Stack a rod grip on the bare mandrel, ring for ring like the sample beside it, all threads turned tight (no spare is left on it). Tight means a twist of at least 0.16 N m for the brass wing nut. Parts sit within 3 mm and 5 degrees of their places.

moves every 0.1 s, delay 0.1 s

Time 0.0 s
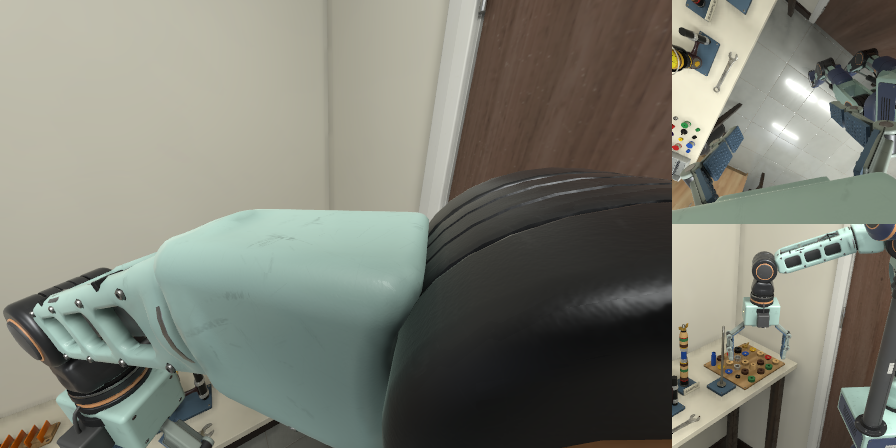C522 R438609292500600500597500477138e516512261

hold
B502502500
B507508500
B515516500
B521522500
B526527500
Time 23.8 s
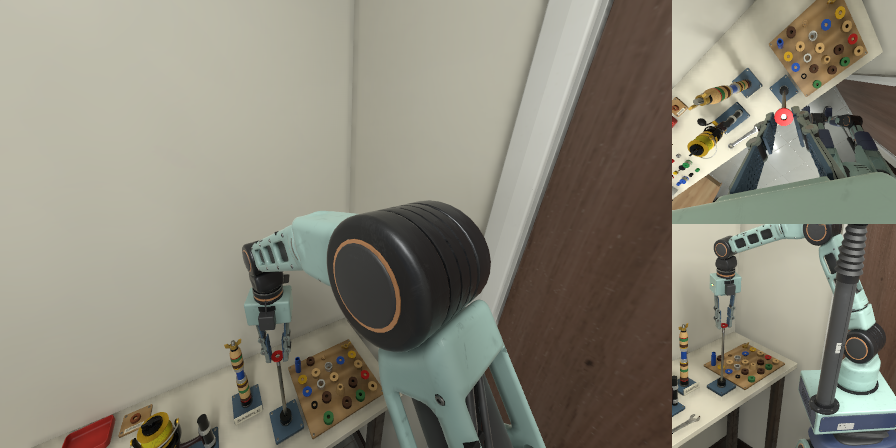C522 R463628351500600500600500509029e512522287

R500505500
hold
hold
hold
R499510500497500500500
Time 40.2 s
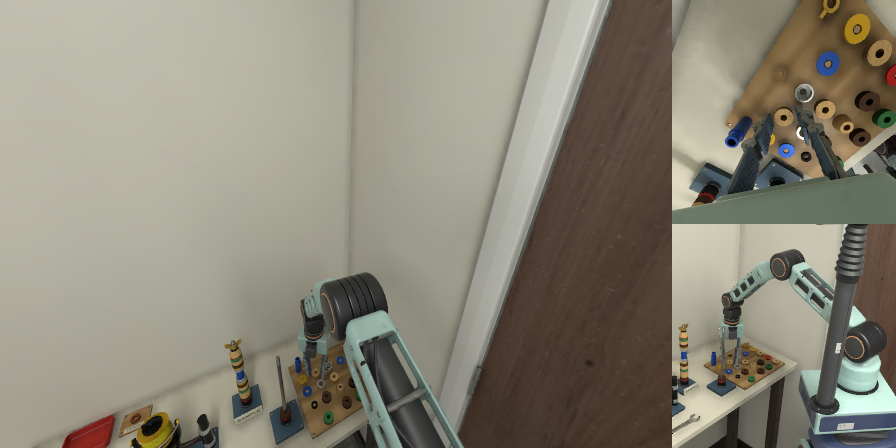C522 R483693384500600500599500483035e506564323

hold
hold
hold
R500500500500500500490
hold
hold
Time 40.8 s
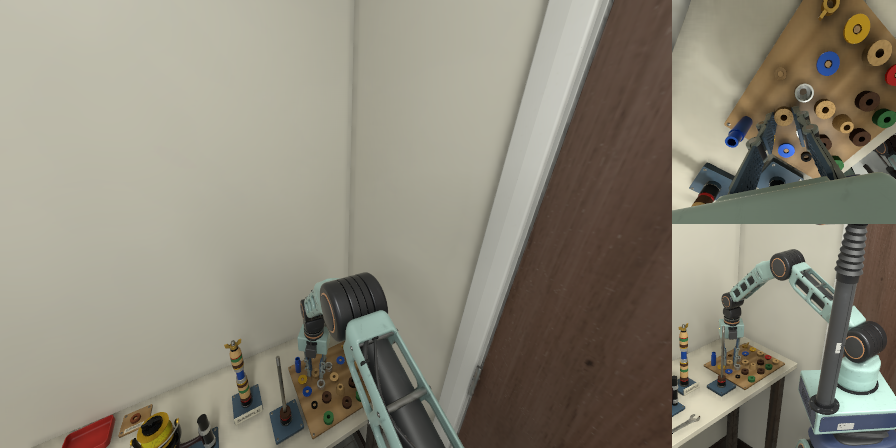C522 R483693384500600500599500483030e506564323

hold
hold
R501486502500499500500
R502470504500498500500
R503456504500497500500
R503451504500497500500
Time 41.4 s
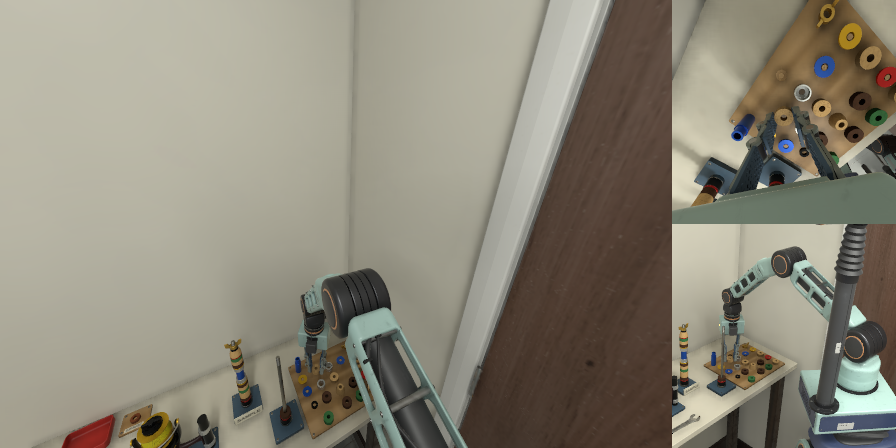C522 R483685385500600500599500485030e508557321

R501447504500497500500
R500446502499496499500
R498447499499496499500
R495447496500496500500
R492448492500496500500
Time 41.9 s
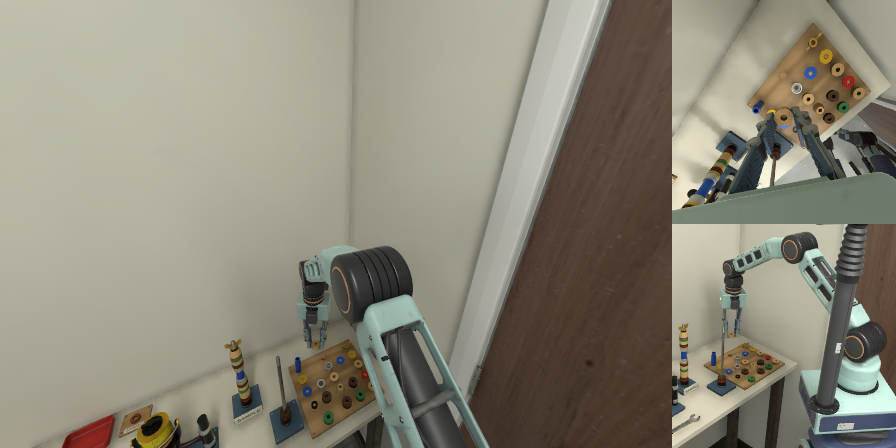C522 R483655386500600500600500492030e512543312

R488450488499496500500
R482454482499496500500
R477460476499495500500
R475468467500495499500
R475477461500495499500
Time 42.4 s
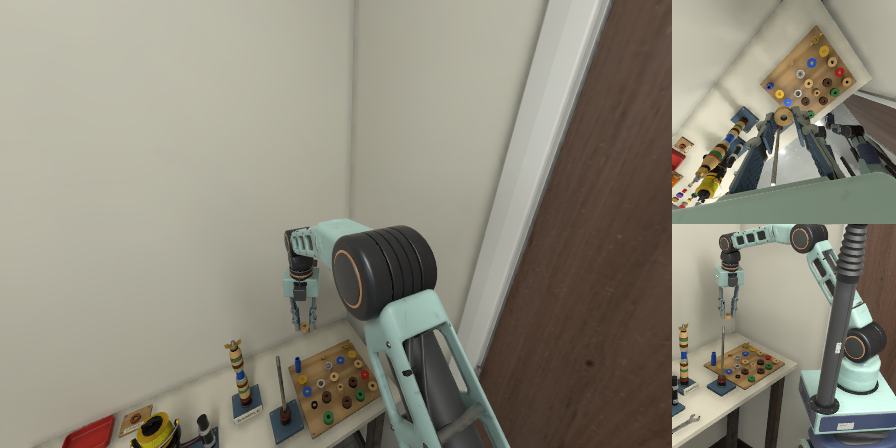C522 R474630377500600500600500501030e511531300

R478486455499495500500
R482493453499496500500
R487498458499497500500
R491501468499497500500
R495502483
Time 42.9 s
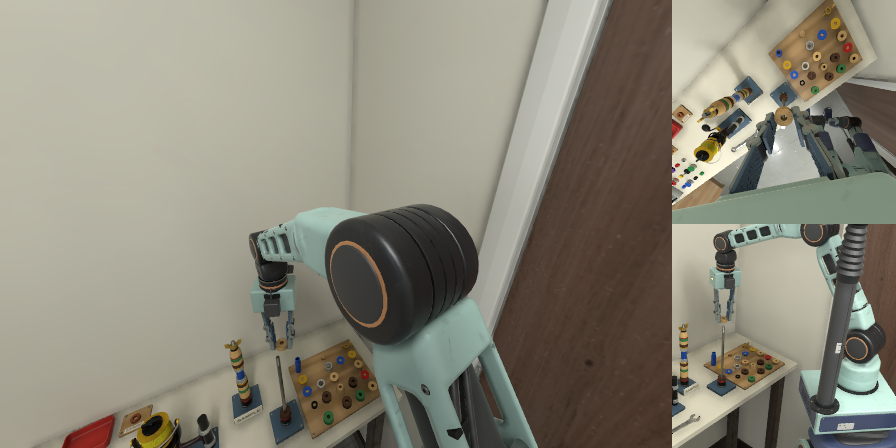C522 R464624354500600500600500508030e512522286

R499501495
hold
hold
R500500500500500500506
R500501500
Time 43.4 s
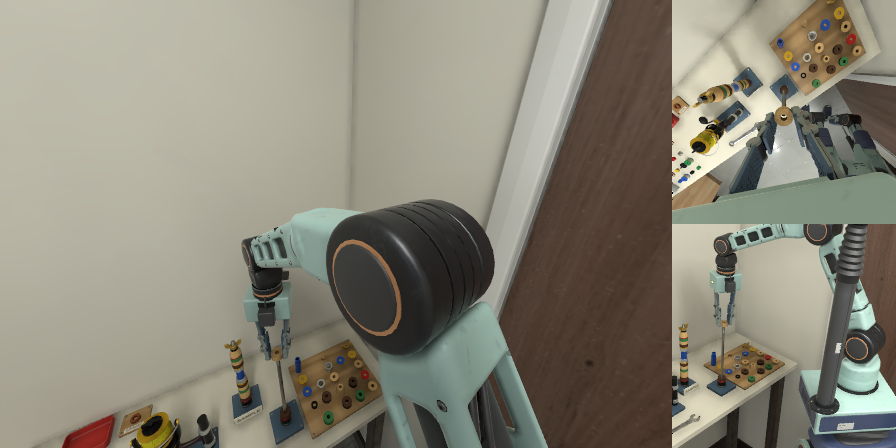C522 R463625351500600500600500510030e512521286

R500503500
R500505500
R500506501
R500505501
R500503500
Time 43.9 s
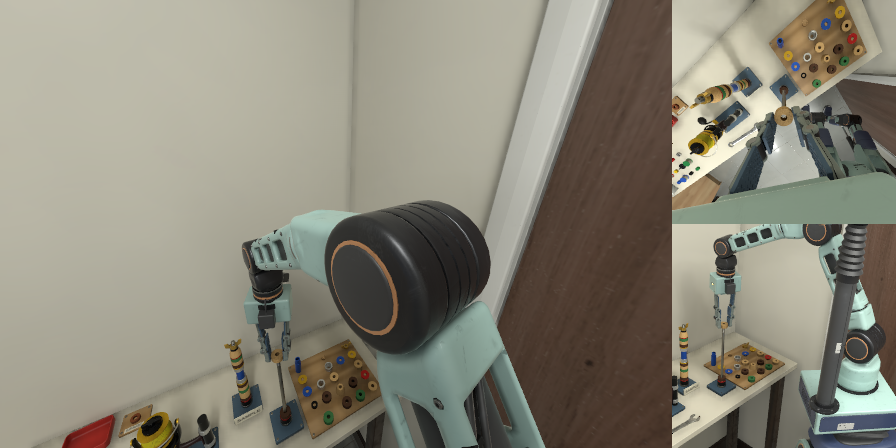C522 R463627351500600500600500510030e512522286

hold
hold
hold
R500510500498500500500
R500521501495500500500
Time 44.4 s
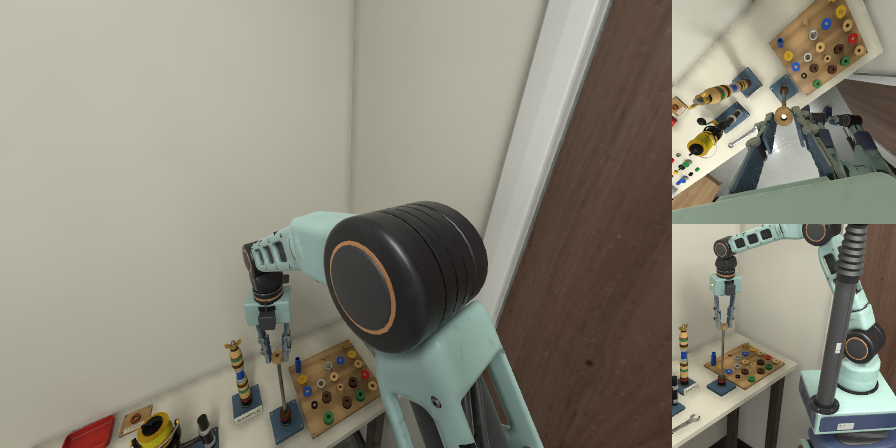C522 R463629351500600499600500510030e511523288

R499531502490500499500
R499536503486500498500
R500540503483500498500
R500541503483500499500
R499540503484500499500
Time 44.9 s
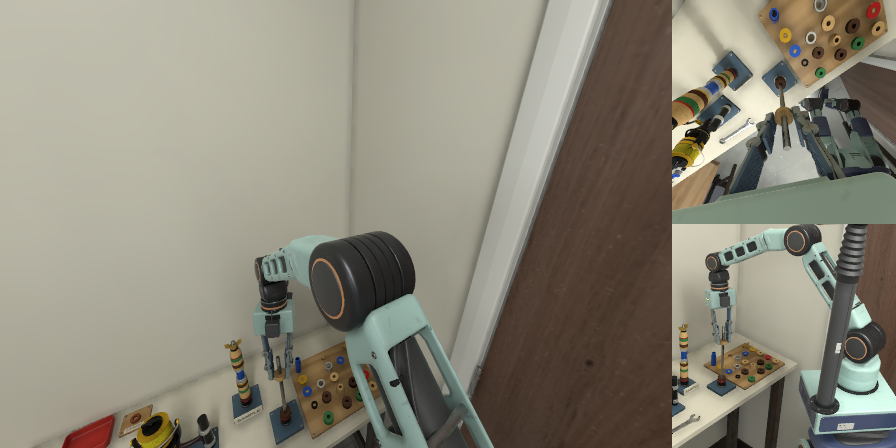C522 R463649352503596472600500510030e505540307

R500540502484500499500
R500540502484500499500
R499540503484501499500
R500538502486500499500
R500534502490500499500
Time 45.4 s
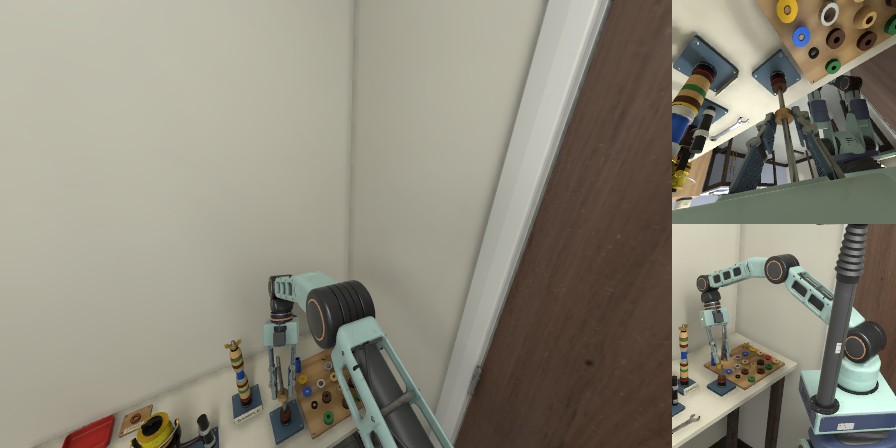C522 R463670353505583444600500510030e500574324

R500531501495500499500
R500529500
R500519500
R500508500501500500511
hold
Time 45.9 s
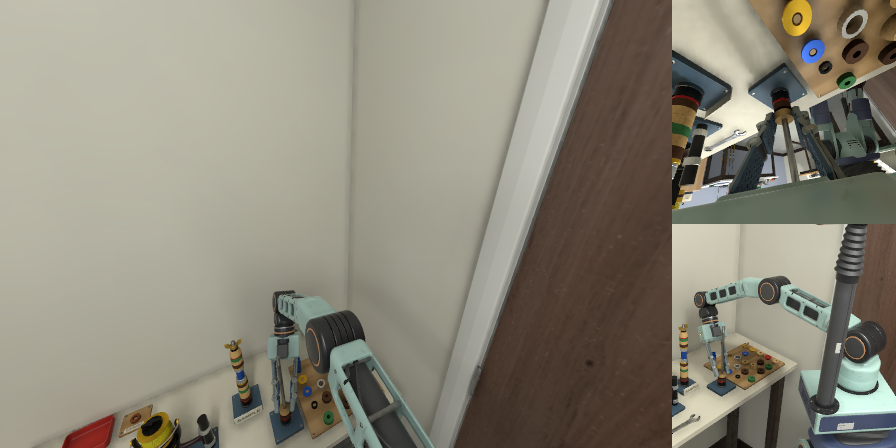C522 R463682353506580440600500510030e499588326

hold
hold
hold
hold
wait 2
R499499513502500501500
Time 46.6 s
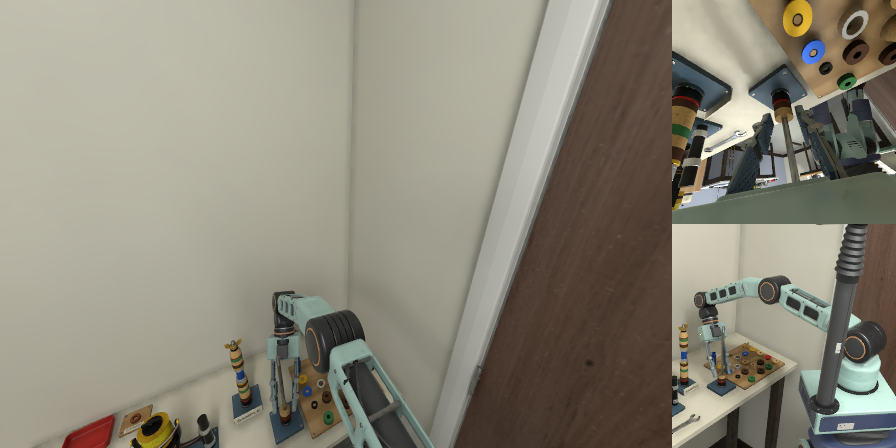C522 R463682353506580441600500510041e499587326

R498498525504501501500
R503498527507501501500
R509499522508502501500
R518500515510504501500
R526503507511505500500
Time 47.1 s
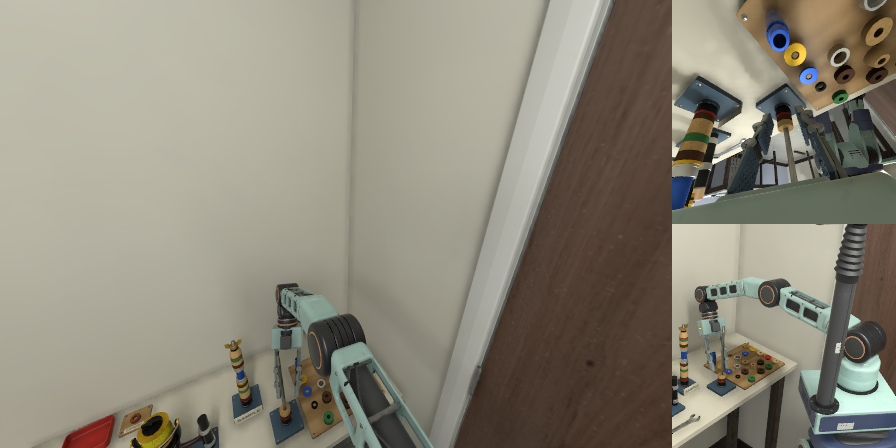C522 R465682364503586450600500507041e502585328

R532502502513505500500
R538503501514506500500
R541503503515507500500
R540504507516508499500
R536504513516507499500
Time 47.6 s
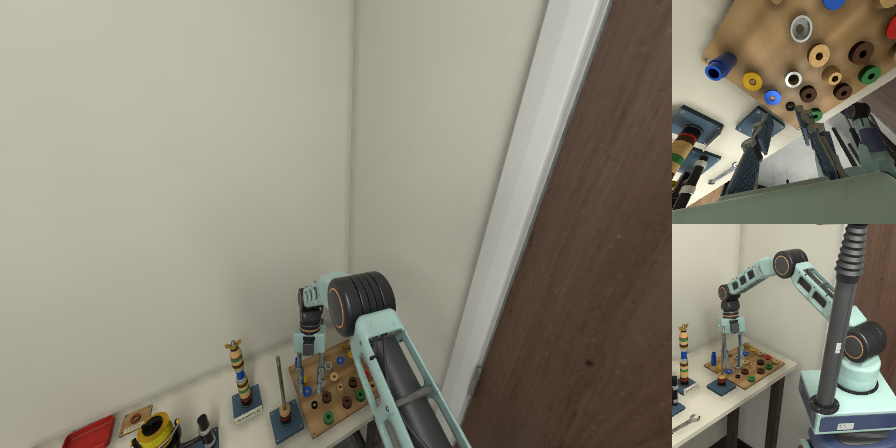C522 R485684366499596474600500495041e512557322

R532504522515507498500
R525503528514506498500
R516503529511505498500
R508501522507503499500
R503501510
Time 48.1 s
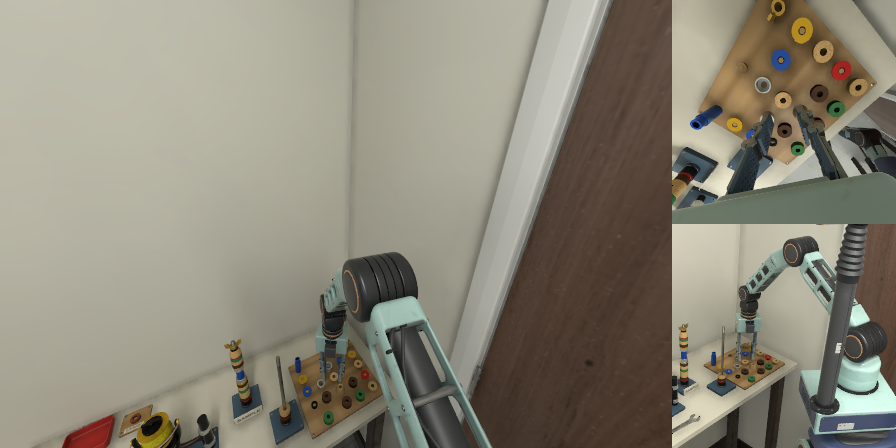C522 R498685379500600498599500484041e515553320

R501500502
hold
hold
hold
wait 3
R500507500
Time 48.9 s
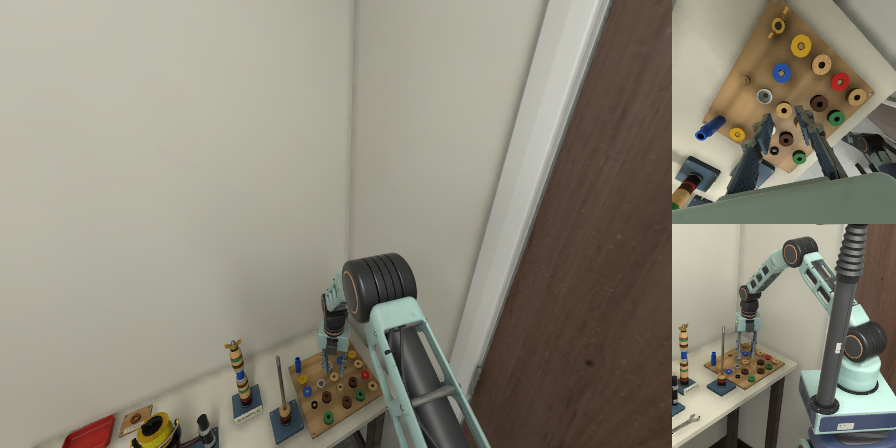C522 R499685380500600500599500484041e515553320

R500513500
R500517500
R500517500
R500511500
R500505500
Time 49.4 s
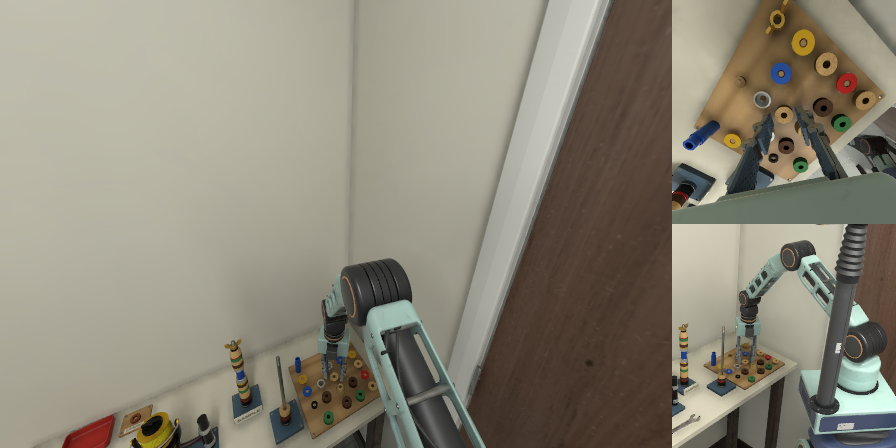C522 R499693380500600500599500484041e514558323

hold
hold
R500500500500500500483
hold
hold
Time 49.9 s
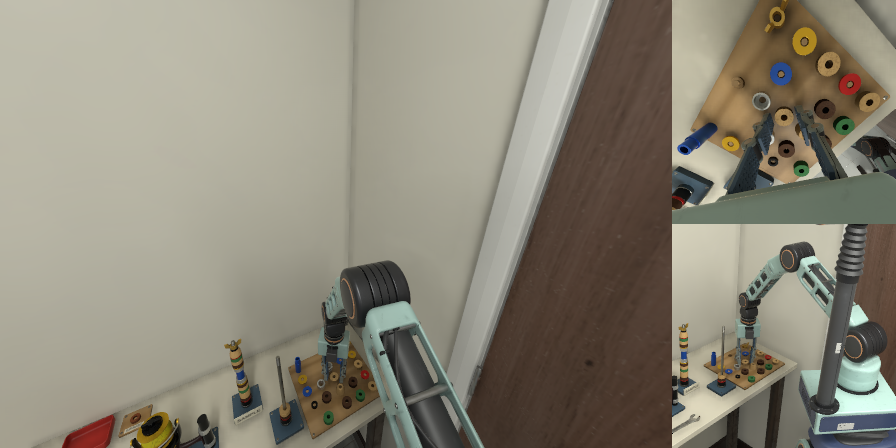C522 R499693380500600500599500484032e514558323

hold
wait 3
R500500500500500500490
hold
hold
hold
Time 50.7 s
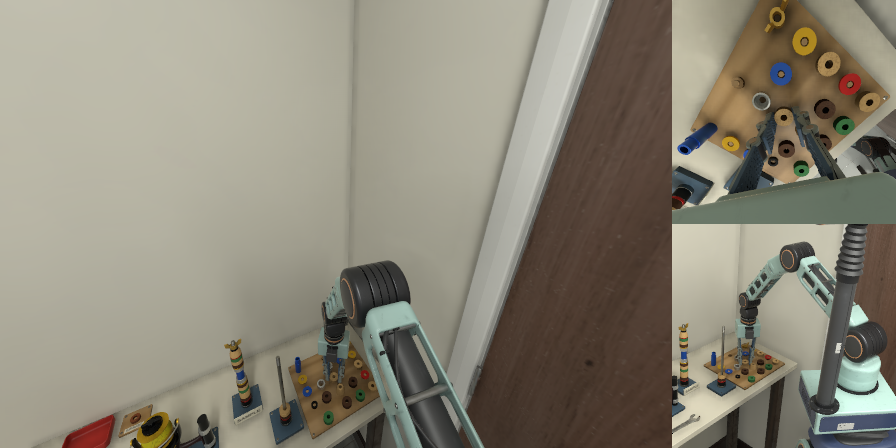C522 R499693380500600500599500484030e514558323

hold
R500488500
R500474500500499500500
R499461499500497500500
R498455499500497500500
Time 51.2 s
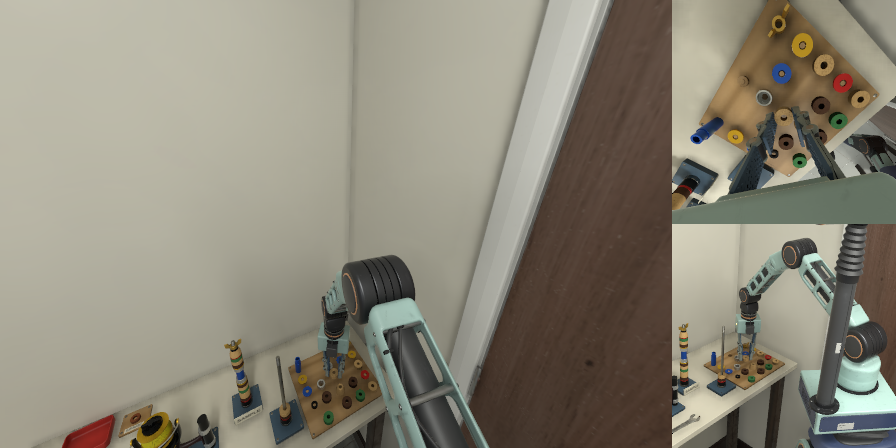C522 R499683380500600500599500486030e515551319

R497451498500497499500
R496451497499497499500
R494452497499497500500
R491452497500496500500
R488453495500496500500
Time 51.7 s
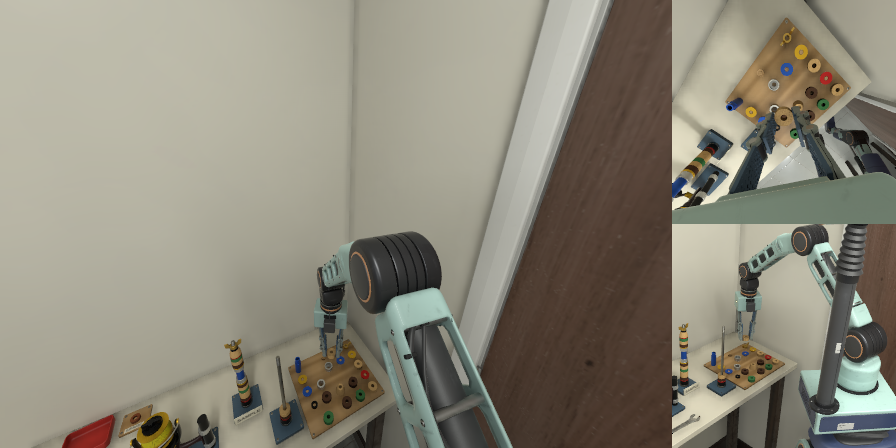C522 R495656379500600501600500492030e517537309

R484454494499496500500
R480456492499496500500
R477460490499497500500
R471464487500497500500
R466469484500496500500
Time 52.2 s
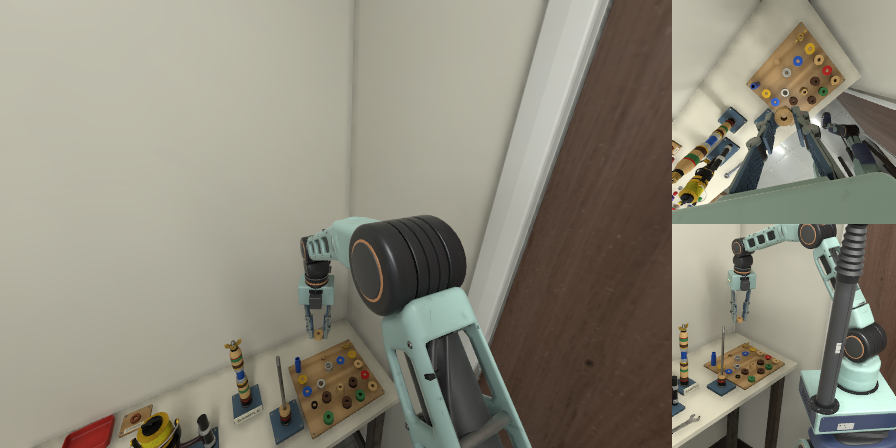C522 R484633374500600500600500499030e516529299

R465476478500495500500
R466482471499495500500
R471490465499496500500
R474496462500496500500
R481499466500497500500
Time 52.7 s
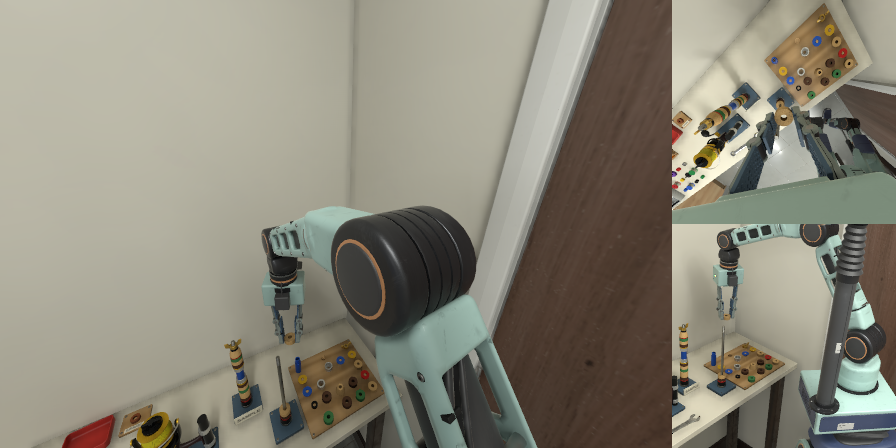C522 R466624358500600500600500507030e512523289

R487501474499498500500
R494501486
R499501496
hold
hold
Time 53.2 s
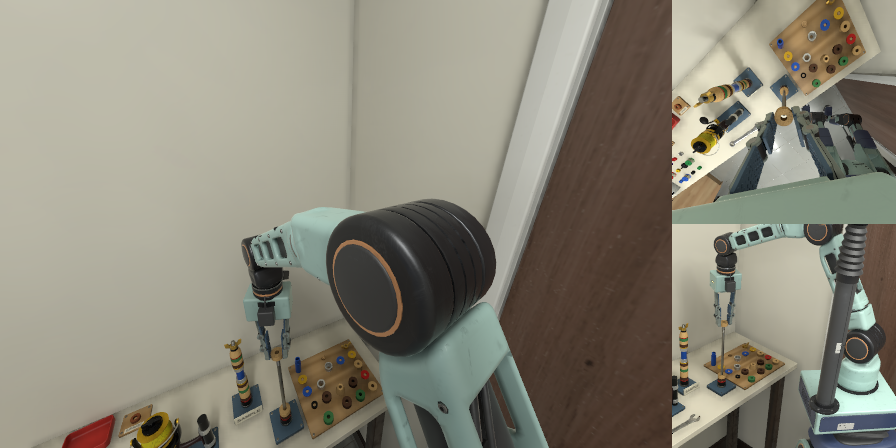C522 R463625351500600500600500509030e512521285

R500500500500500500506
R500501500
R500503501
R499505501
R500506500
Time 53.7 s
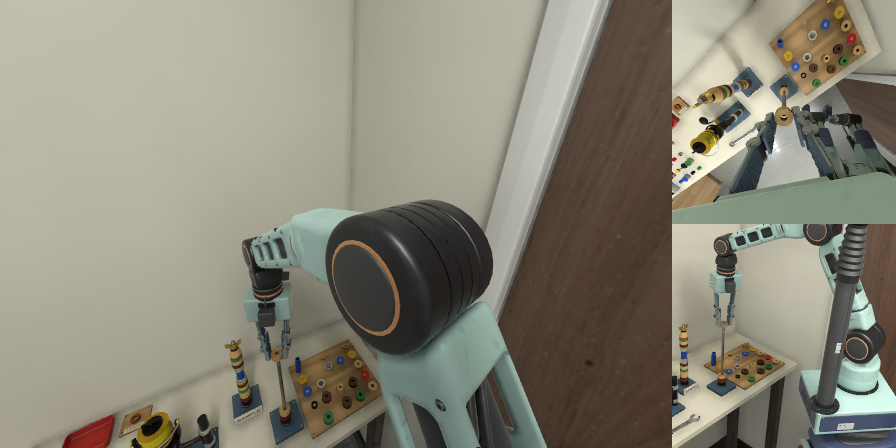C522 R463626351500600500600500509030e512522286

R500505500
R500503500
hold
hold
hold
R500511500498500500500
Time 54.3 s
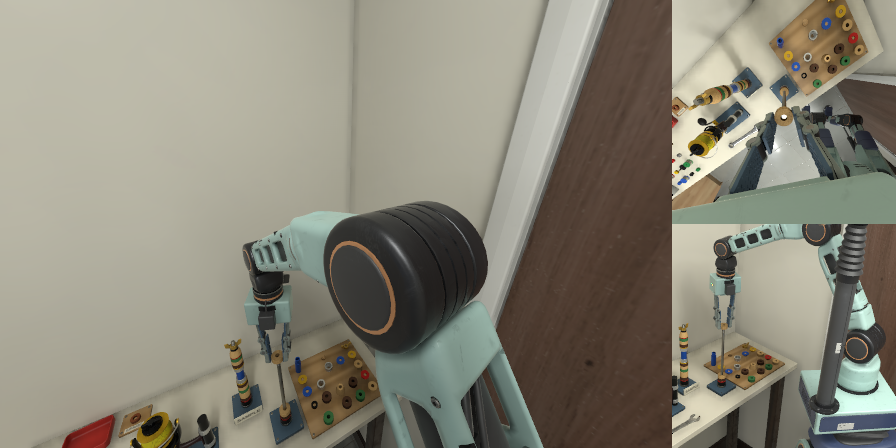C522 R463627351500600500600500509030e512522286

R500524501494500499500e489513516
R499536503488500499500
R499542504484499499500
R500545503482500499500
R500544503482500498500
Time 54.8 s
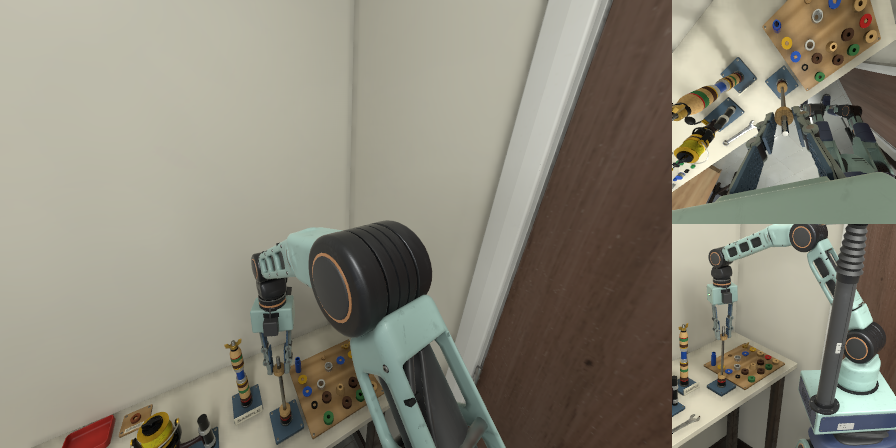C522 R463644352502598480600500510030e505537303

R499545503482500498500
R499545503483500499500
R500544502483500499500
R500541502485500499500
R499537501490500499500
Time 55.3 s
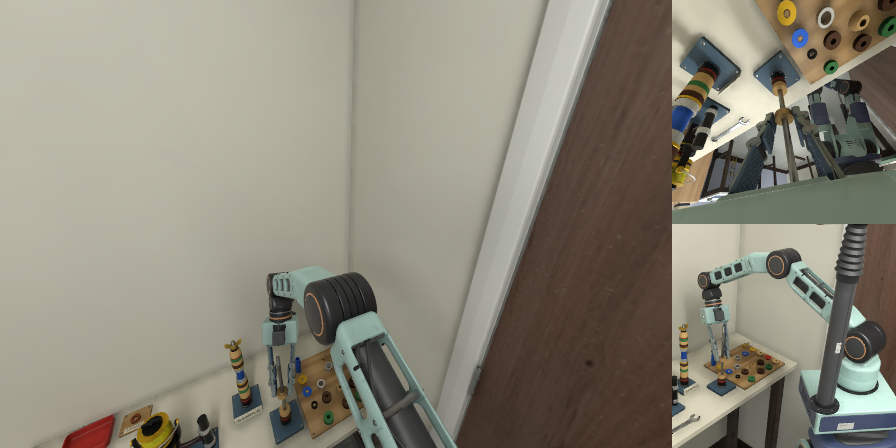C522 R463668353505585447600500510030e499573323

R499530501
R500518500
R500507500500500500511
hold
R500501500
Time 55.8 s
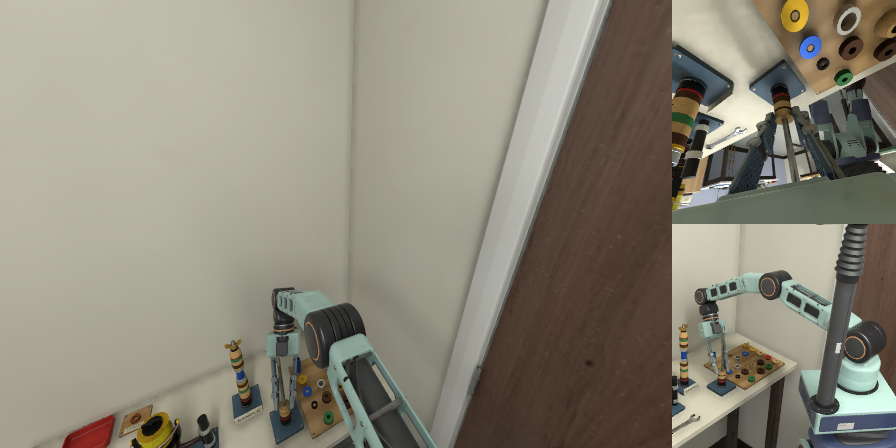C522 R463679353506581442600500510032e498584326

hold
hold
hold
R499498514503500501500
R499497527506501501500
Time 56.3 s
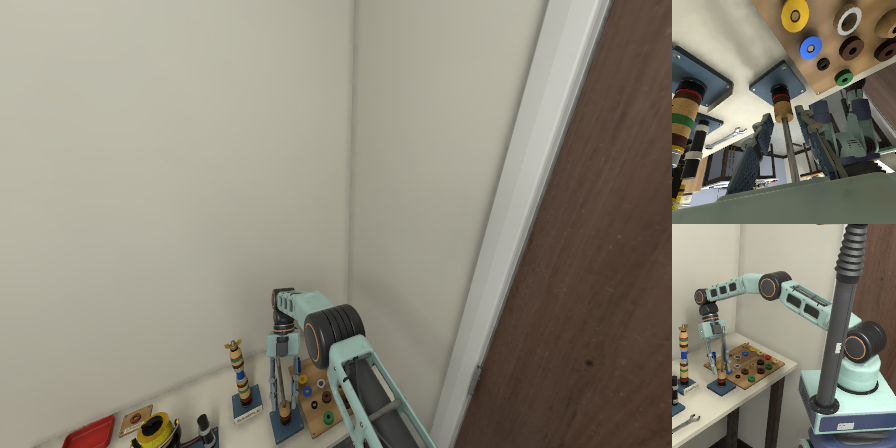C522 R462679356505582443600500510041e499584326

R506499529507501500500
R515502525509500501500
R525504516512500501500
R533505506513500501500
R536506499514500501500
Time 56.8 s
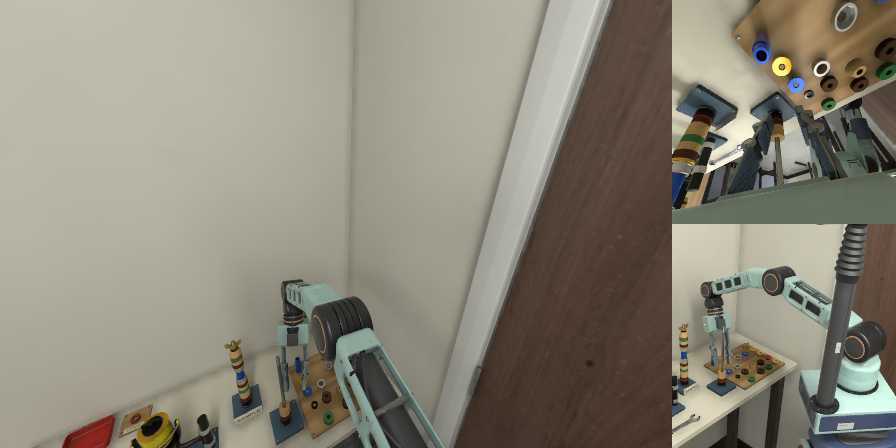C522 R472680366504591459600500509041e504573326

R538507493516500502500
R537508484517500502500
R534508475518500501500
R528508471518499501500
R521506472514499501500
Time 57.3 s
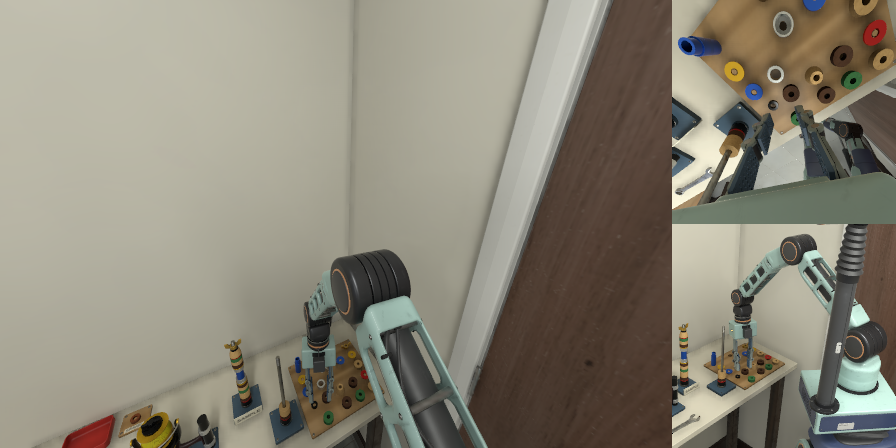C522 R491684357500600491600500510041e512544313

R515504479510500500500
R507503489
R501501496501500500500
hold
hold
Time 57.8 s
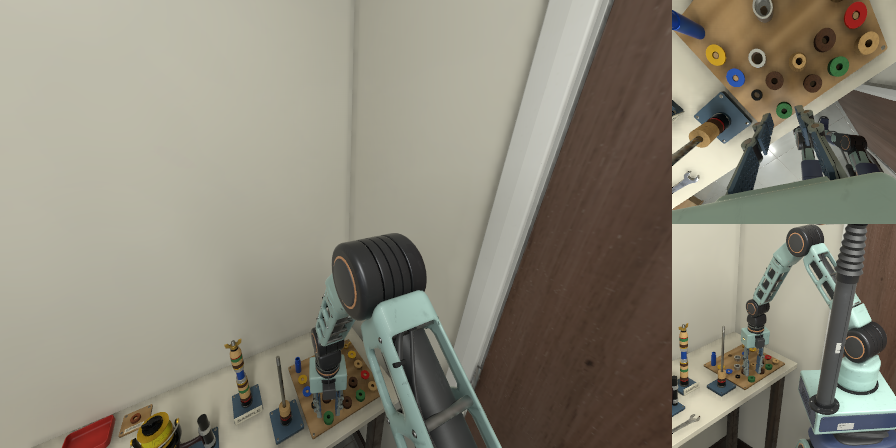C522 R495685351500600501600500509041e512539309

hold
hold
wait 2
R500507500
R500514500
R500518500
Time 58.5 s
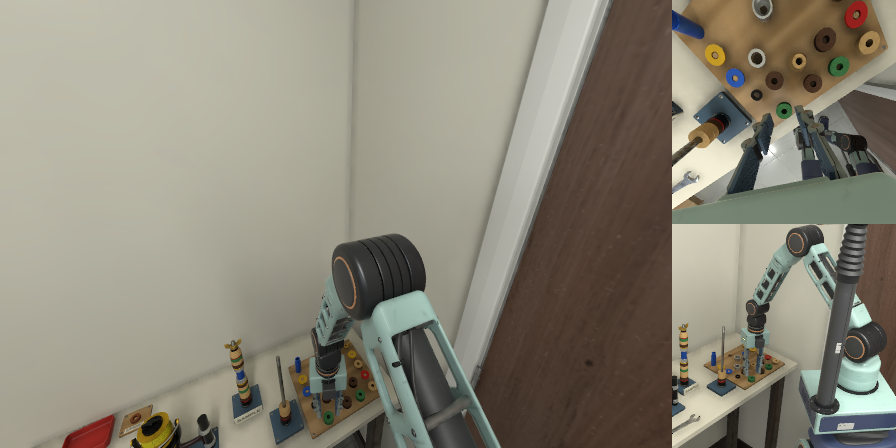C522 R495687351500600500600500510041e511541311

R500517501
R500511500
R500505500
hold
hold
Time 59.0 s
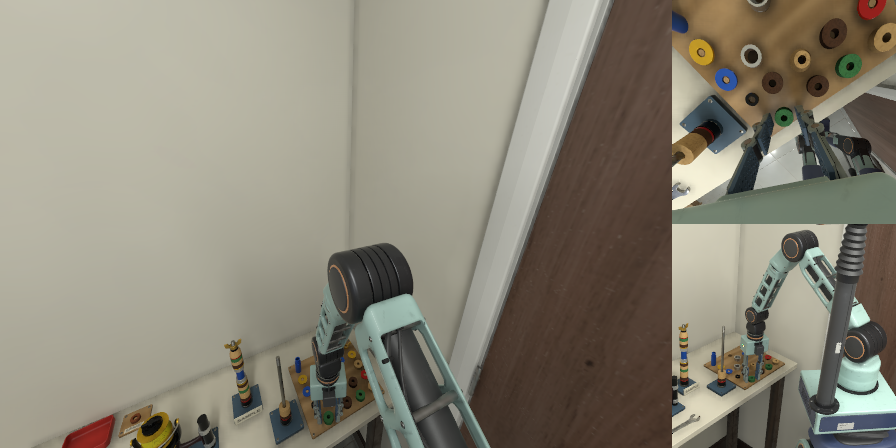C522 R495693351500600500600500510041e510545313

R500499500500500500483
hold
R500500500
hold
hold
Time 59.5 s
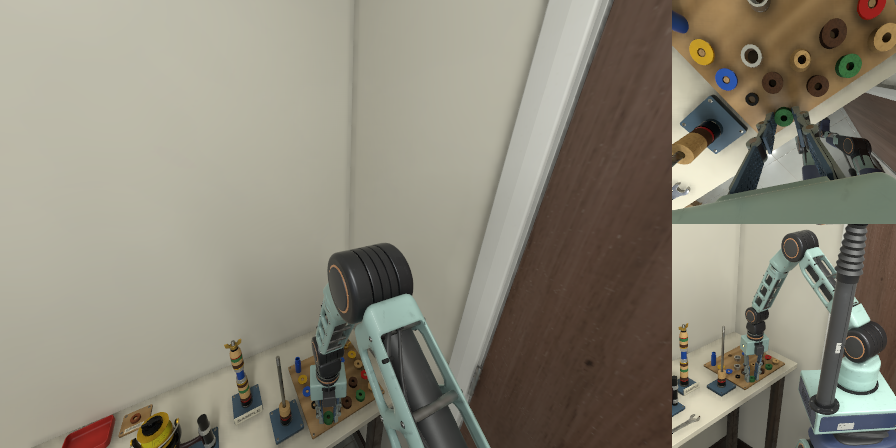C522 R495693351500600500600500510029e510545313

hold
R500501500500500500491
hold
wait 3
R502487500
R504473500
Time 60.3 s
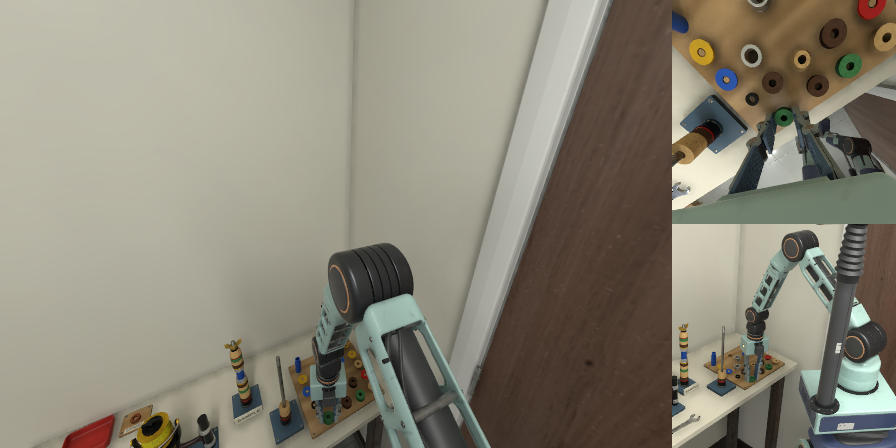C522 R495693351500600500600500510029e511543312

R506459499
R506452499
R505449500
R504449500
R502448500
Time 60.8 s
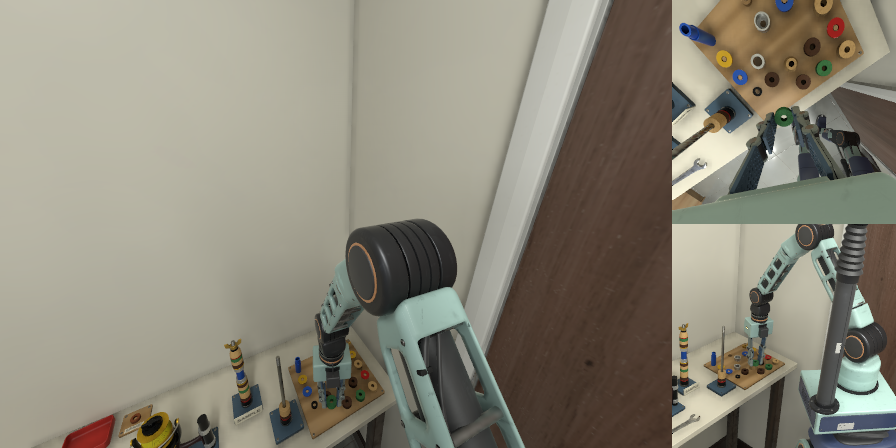C522 R498668351500600501600500510029e518527298

R499448500
R495449500
R491449500
R485452499
R477456500
